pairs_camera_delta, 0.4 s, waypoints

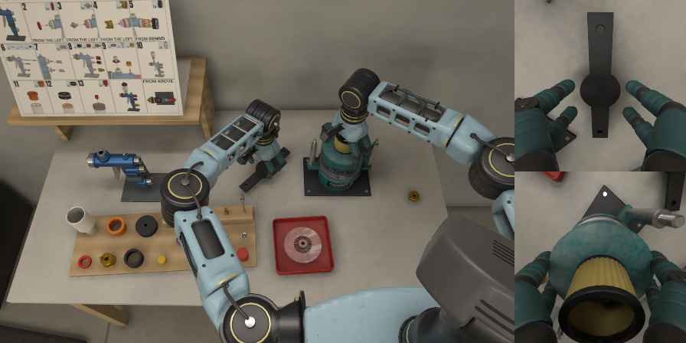R 226 -64 1022, 5 49 87, -60 -68 42, 104, tips 19 -60 131, 19 61 131, -19 62 131, -19 -59 132. L 22 -22 1137, 4 49 87, -70 -61 38, 57, tips 18 37 131, 19 -37 131, -19 -37 131, -19 37 131. Base. Camera 1032, -4 -49 -87

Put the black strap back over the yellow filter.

R: position x=+1 y=+18 z=+32 grip=-15 thumb thumb_x=-1 thumb_y=+21 thumb_z=+3 index index_x=+2 index_y=-35 index_z=+3 middle middle_x=+2 middle_y=-36 middle_z=+3 ring ring_x=+2 ring_y=+33 ring_z=+2 | L: position x=+1 y=+12 z=+23 rotation rx=-0.1 ry=-0.2 rz=-0.5 grip=-20 thumb thumb_x=+0 thumb_y=-12 thumb_z=+0 index index_x=+0 index_y=+12 index_z=+0 middle middle_x=+0 middle_y=+12 middle_z=+0 ring ring_x=+0 ring_y=-12 ring_z=+0 | base forward=+0 left=+0 turn_left=+0.0
